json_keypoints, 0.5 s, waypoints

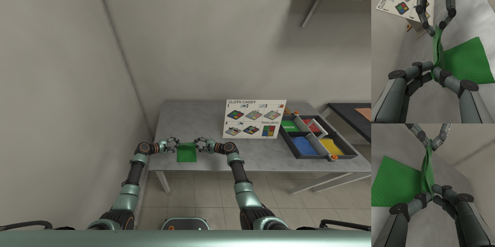R 570 -70 909, 49 73 -49, 71 -1 70, 0, tips 0 -9 147, 12 6 147, -12 6 148. L 562 53 919, 48 -73 -48, -71 1 -71, 0, tips 0 7 143, 12 -8 145, -12 -7 146. Base. Head 0 49. Camera 131 0 1610, 66 0 -75, 0 -100 0
{"right": {"points": [511.9, -157.1, 967.0, 563.3, -70.1, 901.6, 577.5, -70.2, 915.6], "thumb": [0.0, -9.4, 146.7], "index": [11.5, 5.8, 147.4], "middle": [-11.5, 6.4, 147.6]}, "left": {"points": [504.2, 140.9, 976.7, 554.6, 53.0, 911.6, 568.7, 52.9, 925.7], "thumb": [0.0, 7.0, 143.4], "index": [11.5, -7.7, 145.0], "middle": [-11.5, -6.7, 145.6]}, "base": [0.0, 0.0, 0.000], "head": [0.000, 0.849]}

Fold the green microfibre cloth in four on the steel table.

{"right": {"points": [464.0, -156.2, 916.8, 523.9, -69.0, 859.2, 536.0, -69.1, 875.1], "thumb": [0.0, 1.9, 141.6], "index": [11.5, -2.6, 144.1], "middle": [-11.5, -2.6, 143.6]}, "left": {"points": [452.7, 142.0, 921.4, 511.6, 54.2, 863.8, 523.6, 54.0, 879.8], "thumb": [0.0, -3.5, 137.9], "index": [11.5, 0.2, 141.6], "middle": [-11.5, 3.9, 140.8]}}
